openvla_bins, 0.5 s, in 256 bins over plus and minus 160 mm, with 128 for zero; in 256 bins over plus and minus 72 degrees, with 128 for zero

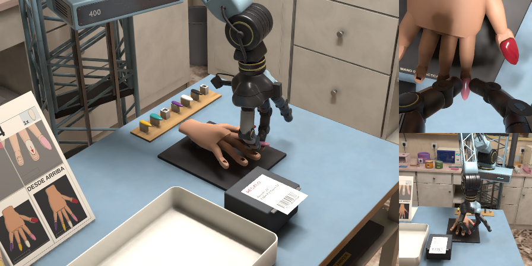R 136 13 1541, 11 86 50, 48 -49 73, 7, tips 0 -16 174, 30 112 167, 0 15 177, -30 111 167. Camera 1751, -2 -83 -55

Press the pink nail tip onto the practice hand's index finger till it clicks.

129 128 127 144 124 130 0 128 126 129 128 127 128 128 131 130 128 128 129
